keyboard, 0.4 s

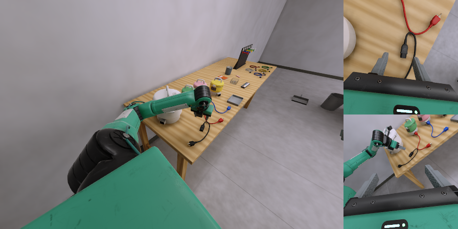R 453 232 186, -56 43 70, 82 40 41, 110. L 179 463 517, 20 91 35, 88 -1 -47, 57. Camera 1389, 0 65 76, 100 0 0

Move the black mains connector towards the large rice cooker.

L> d12 f25 s5 k2 q1 j2 x3
